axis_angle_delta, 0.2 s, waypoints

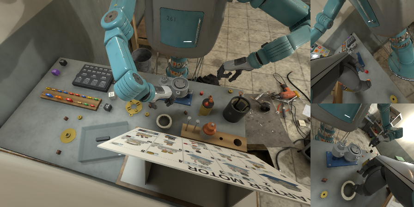R 535 5 133, 0 0 -100, -63 78 0, 35, tips 15 22 124, 21 72 125, 4 72 125. L 317 257 111, 0 -2 -100, -5 100 -2, 20, tips 15 -22 124, 15 -71 125, 6 -43 73. Base. Camera 847 83 668, -49 -16 -85, -26 97 -4

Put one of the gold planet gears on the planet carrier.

right position: -0.1 -0.1 0.0; gripper: 3.6; thumb: 0.0 0.0 0.0; index: 0.0 0.0 0.0; middle: 0.0 0.0 0.0
left position: -1.6 5.7 -3.9; rotation: 0.04 0.06 1.00 5.4; gripper: 2.0; thumb: 0.0 0.0 0.0; index: 0.0 0.0 0.0; middle: 0.0 0.0 0.0
base: -0.1 0.0 0.0
